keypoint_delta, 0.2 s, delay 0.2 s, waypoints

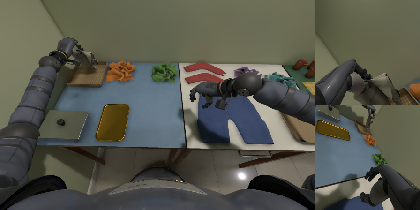R 191 492 330, 0 100 0, -70 0 71, 40, tips 15 19 124, 23 74 125, 6 74 125, -10 40 66, -21 39 60. L -427 436 645, 4 73 68, -4 68 -73, 0, tips 13 -36 125, 24 -47 125, 5 -52 126, -10 -43 56, -22 -42 51. Base. Head 0 57. Camera 615, 0 84 54, 100 0 0

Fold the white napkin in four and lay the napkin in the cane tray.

R500500499502501498497500505t500499500i500499500m500500500r501501499l501500499 L481518519493496506492495505t504482494i498508497m501508496r500500500l501501501 B500500500 E500498
